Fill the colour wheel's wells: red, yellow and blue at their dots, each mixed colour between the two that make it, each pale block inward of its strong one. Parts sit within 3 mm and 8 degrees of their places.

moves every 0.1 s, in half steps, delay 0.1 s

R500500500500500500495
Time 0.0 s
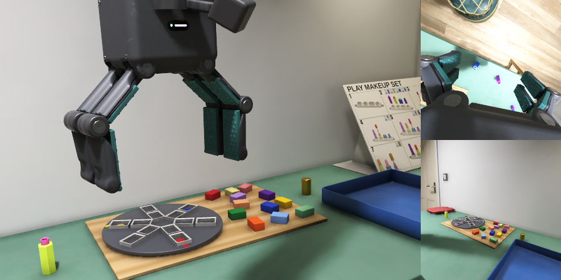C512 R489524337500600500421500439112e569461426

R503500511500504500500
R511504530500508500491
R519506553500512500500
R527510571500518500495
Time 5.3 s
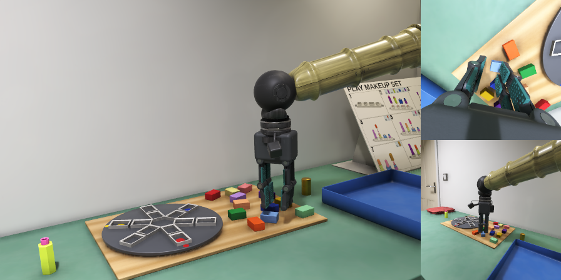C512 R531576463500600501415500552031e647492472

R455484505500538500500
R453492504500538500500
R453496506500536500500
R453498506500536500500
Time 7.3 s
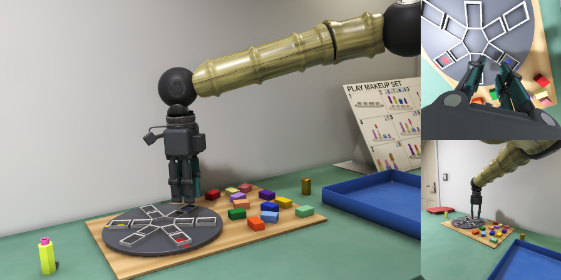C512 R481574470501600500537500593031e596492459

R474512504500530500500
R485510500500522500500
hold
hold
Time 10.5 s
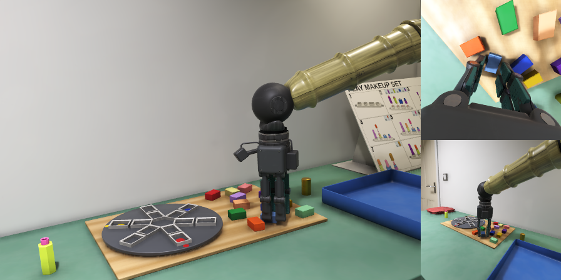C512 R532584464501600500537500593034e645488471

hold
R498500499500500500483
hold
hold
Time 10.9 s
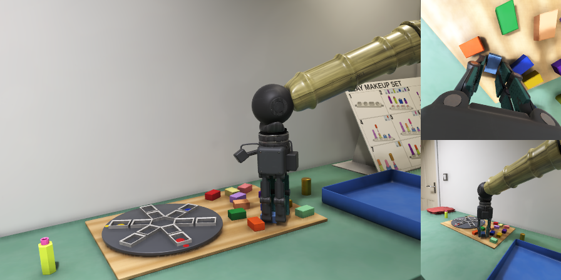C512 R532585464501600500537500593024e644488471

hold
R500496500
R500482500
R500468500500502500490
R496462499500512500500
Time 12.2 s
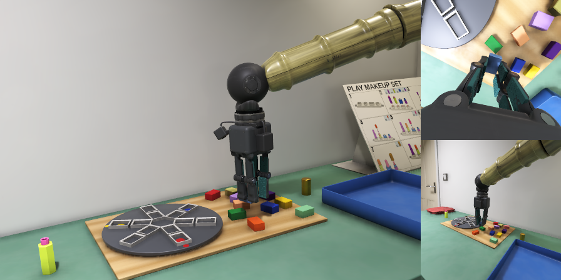C512 R518573465501600500575499566023e634482468

R452498502502536501500
R452500502501536502500
R454500502499538502500
R453500504500538500500
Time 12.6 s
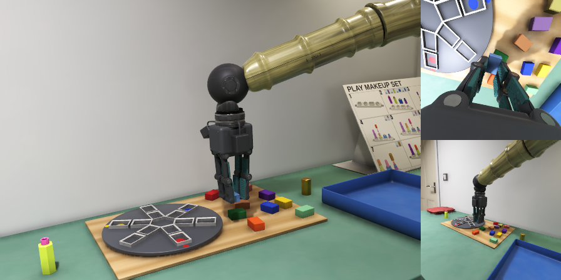C512 R508573465500600499591500542023e624481466

R453500504502538501500
R452500502502536501500
R452500500500536500500
R454500502500536500500
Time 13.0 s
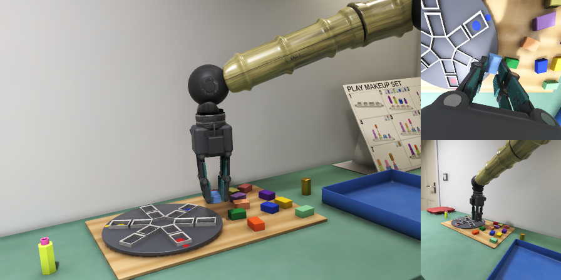C512 R498573466500600499599500515023e613480463

R454500502502538501500
R452500502502538501500
R452500502500538500500
R453502504500536500500
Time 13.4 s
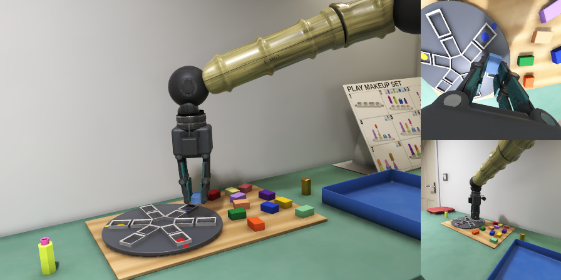C512 R486573467501600499599499483023e600481458

R454502502502536501500
R454504502502538501500
R458508501500538500500
R469512500500532500500
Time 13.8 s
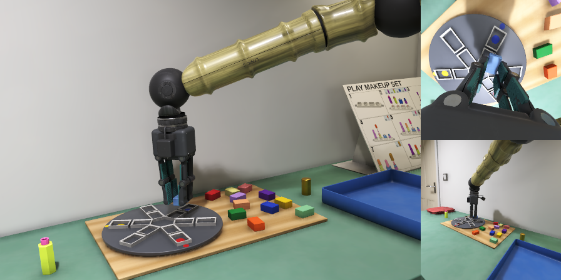C512 R477574467501600499590499457023e590483454

R481512501502526501500
R492506500502516501500
hold
R500500500499500502500
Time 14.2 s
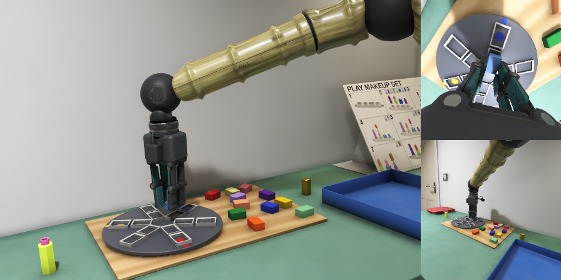C512 R474576467500600500584500445023e587484452

hold
hold
R500508500
R501516502500498500500
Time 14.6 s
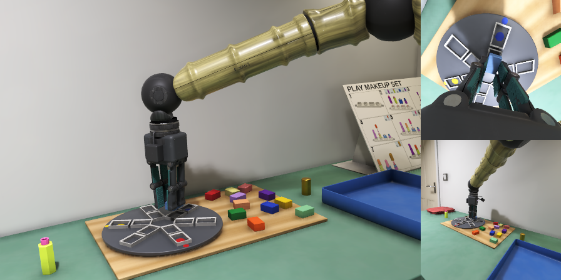C512 R474576467500600499584500446023e588484452

R501522502
R499522502
R500516500
R500510500500500500510
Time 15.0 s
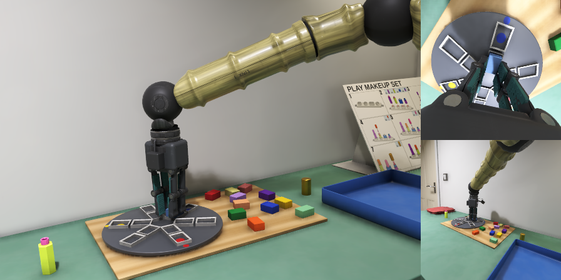C512 R474580468500600499584500446023e587486453

R500508500500500500506
hold
hold
R501496498
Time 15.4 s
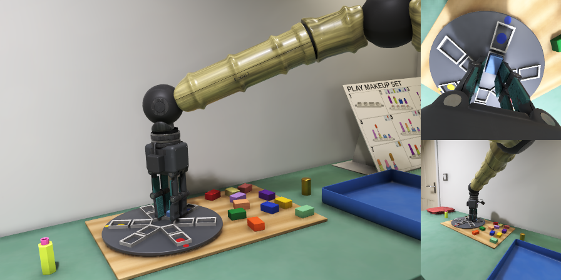C512 R474581468500600500584500446029e587487453

R500486500
R502472501500498500500
R517458507500488500500
R533454515500476500516
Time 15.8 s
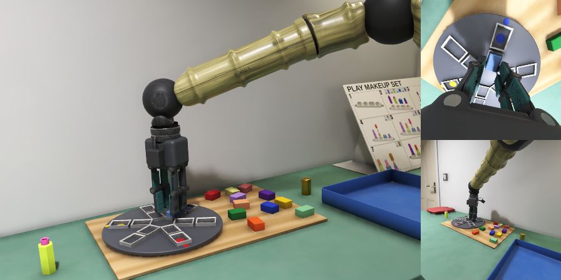C512 R475576468500600500586500449029e589484453

R555464527500470500500
R574480534500466500500
R581492538498464499500
R583496539498464499500
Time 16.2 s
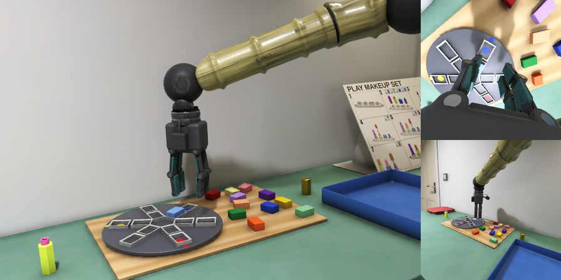C512 R488571474499600500595501469045e600481458

R581502538501464498500
R580504536501466498500
R578510535500466500500
R570518533498466499500
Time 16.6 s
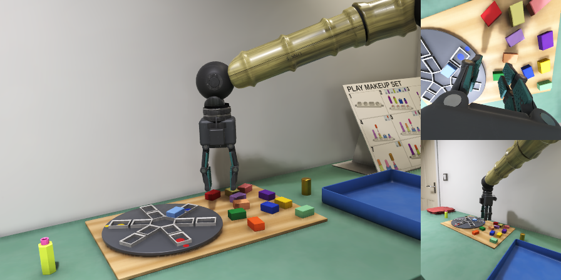C512 R505572482500600500600500495045e616480464

R552526524501468498500
R527530513501474498500
R511520505500486500500
hold
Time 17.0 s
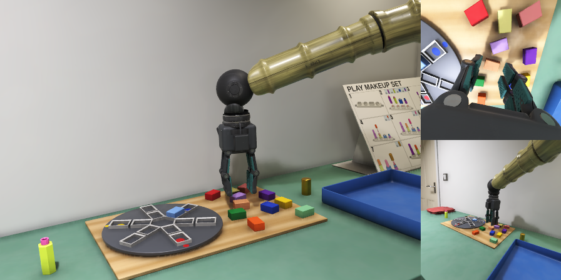C512 R514577487500600500599500516045e627483467

hold
hold
hold
hold
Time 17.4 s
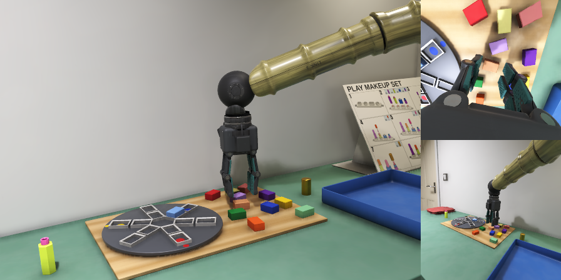C512 R515577487500600500599500517045e627484468

R501510498
R499520498
R499528498e497520505
R501526498
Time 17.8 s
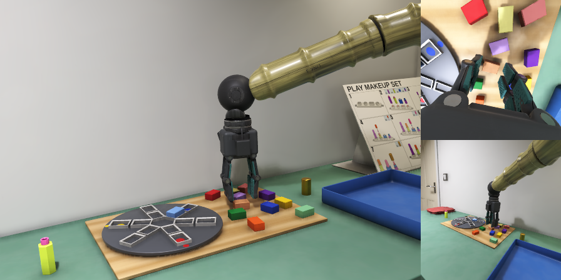C512 R515580487500600500599500516045e627485468

R502520499
R500512500
hold
hold
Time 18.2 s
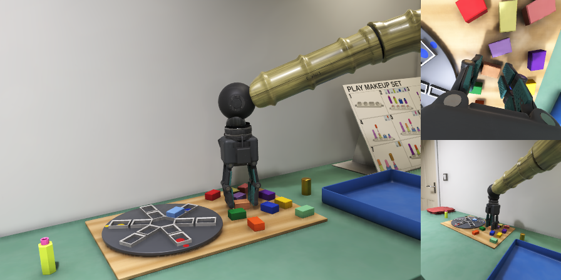C512 R515584487500600500599500516045e626488469

R501498498500500500483
hold
hold
R500500500
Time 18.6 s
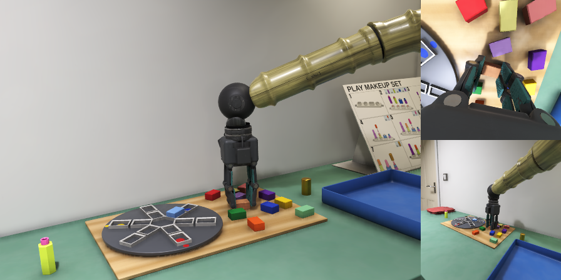C512 R515584487500600500599500516036e626488469

R500498500
R500484500
R496466499500498500490
R484450490500488500500
R467448477500476500500
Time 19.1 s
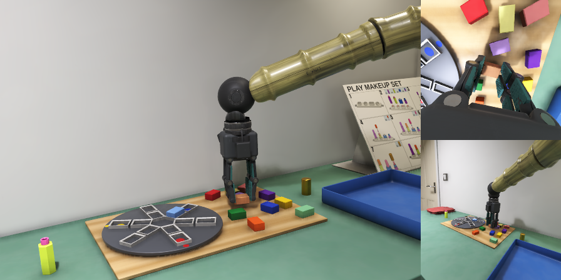C512 R514578486500600499598500520035e626485468

R444462460501470498500
R427478449501468498500
R418492443500466500500
R418498441499466502500
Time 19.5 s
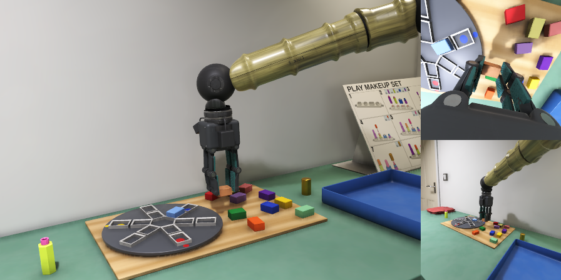C512 R499572476501600500590499543035e614484464

R418500443499466502500
R418500443499468502500
R416500443500466500500
R418502443500466500500
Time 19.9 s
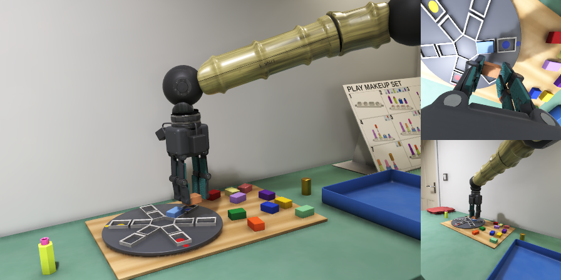C512 R484572466501600499579500561035e602486460

R424504445499466502500
R428506450501468502500
R442512460501472502500
R460516471500476500500
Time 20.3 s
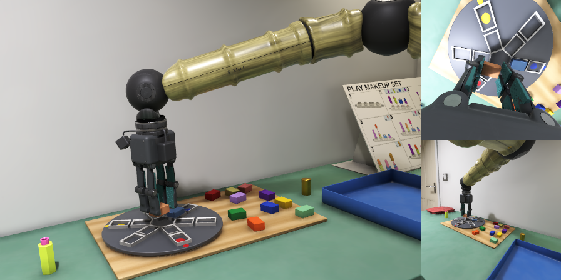C512 R468573454501600500561500579035e586490453

R481510487500486500500
hold
R500500500499500502500
hold
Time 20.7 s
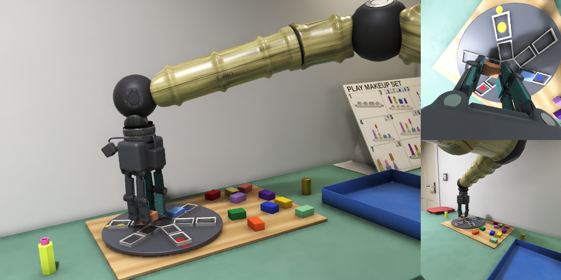C512 R464575452501600500554499584035e580493450

R500502500
R501508498
R501518498
R500524500
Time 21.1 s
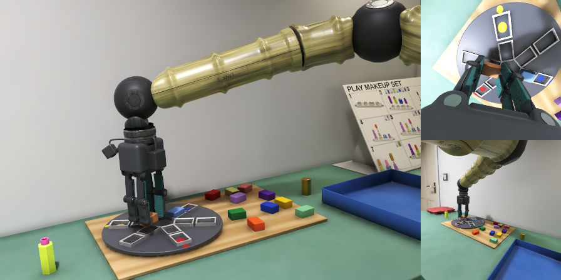C512 R464577451500600500554500584035e581493451

R500524500
R500516500
R500510500500500500510
R500504500500500500506
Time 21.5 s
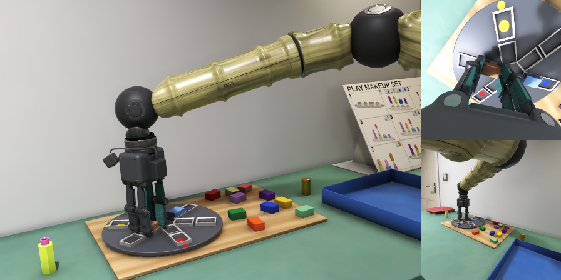C512 R464581452500600500554500584037e580496451

hold
hold
hold
R500486500
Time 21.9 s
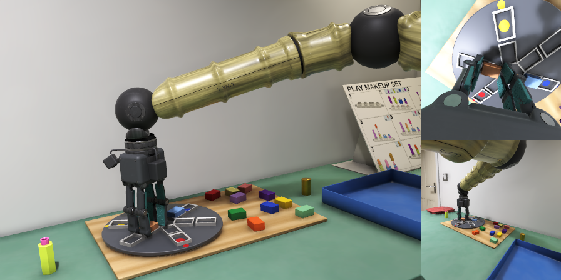C512 R464582452500600500554500584042e580496451

R503470503
R519454515500502500500
R539452531500506500504
R561466551500510500500
